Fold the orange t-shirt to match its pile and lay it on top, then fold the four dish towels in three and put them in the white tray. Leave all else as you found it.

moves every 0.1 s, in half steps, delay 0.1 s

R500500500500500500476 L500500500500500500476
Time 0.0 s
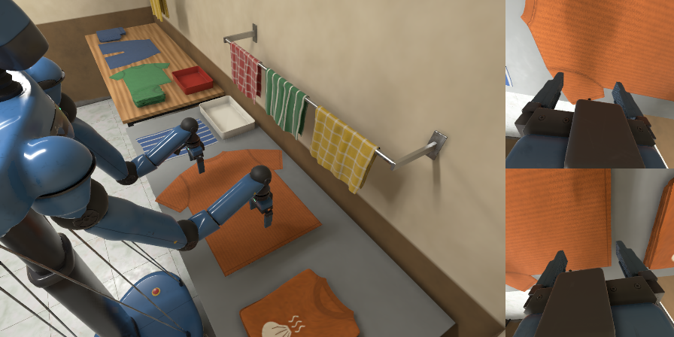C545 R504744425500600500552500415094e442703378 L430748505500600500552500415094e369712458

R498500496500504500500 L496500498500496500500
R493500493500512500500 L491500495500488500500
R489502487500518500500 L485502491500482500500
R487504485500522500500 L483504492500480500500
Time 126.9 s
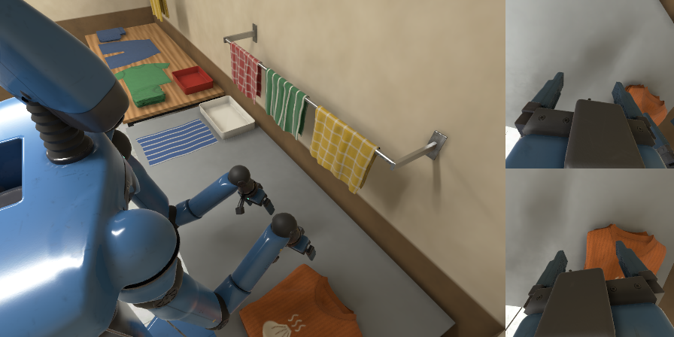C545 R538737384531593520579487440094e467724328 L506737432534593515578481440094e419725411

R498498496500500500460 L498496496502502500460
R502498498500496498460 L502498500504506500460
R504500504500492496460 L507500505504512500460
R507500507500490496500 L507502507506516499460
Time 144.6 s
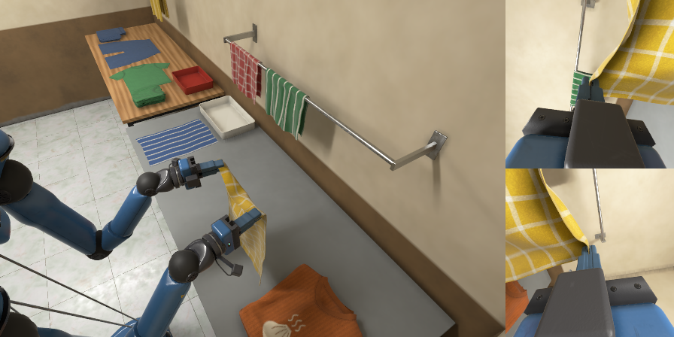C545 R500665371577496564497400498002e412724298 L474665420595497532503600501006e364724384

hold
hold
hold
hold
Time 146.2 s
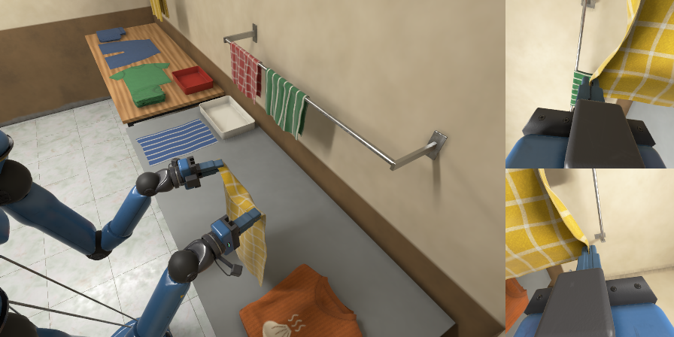C545 R500665371577496564497400498002e412724298 L473665420595497532503600501006e364724384

hold
hold
hold
hold
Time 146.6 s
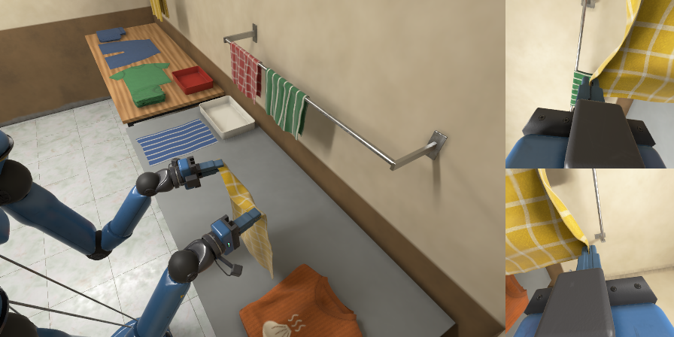C545 R500665371577496564497400498002e412724298 L473665420595497532503600501006e364724384

hold
hold
hold
hold
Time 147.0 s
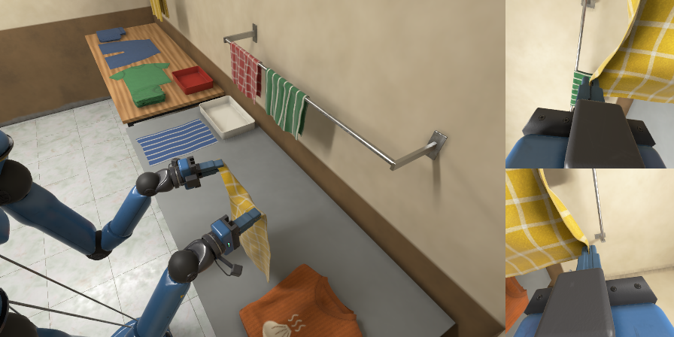C545 R500665371577496564497400498002e412724298 L473665420595497532503600501006e364724384

hold
hold
hold
hold
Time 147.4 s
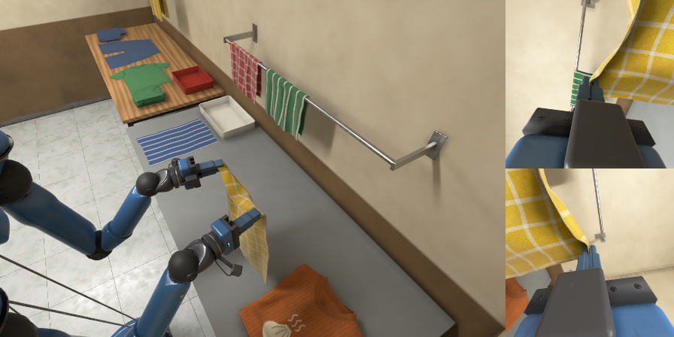C545 R500665371577496564497400498002e412724298 L473665420595497532503600501006e364724384

hold
hold
hold
hold
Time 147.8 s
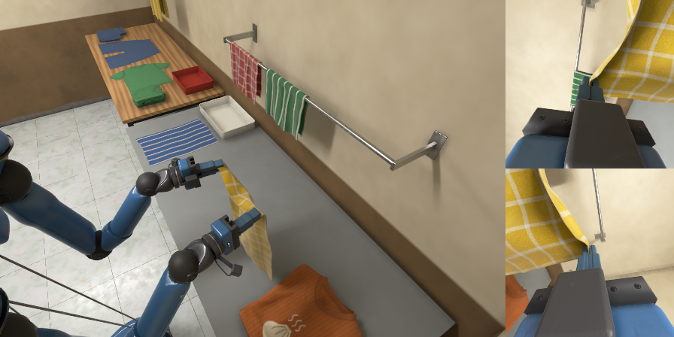C545 R500665371577496564497400498002e412724298 L473665420595497532503600501006e364724384

hold
hold
hold
hold
